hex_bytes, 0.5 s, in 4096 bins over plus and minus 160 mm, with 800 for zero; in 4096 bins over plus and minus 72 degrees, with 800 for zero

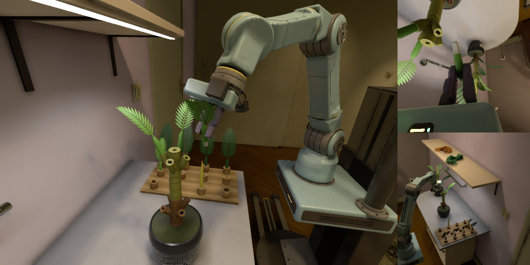R 21 137 339, -36 87 -34, 84 15 -53, 11. Base. Camera 1313, 1 38 92, 100 -3 0

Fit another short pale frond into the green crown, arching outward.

6E06339DC800800800FFF800800800
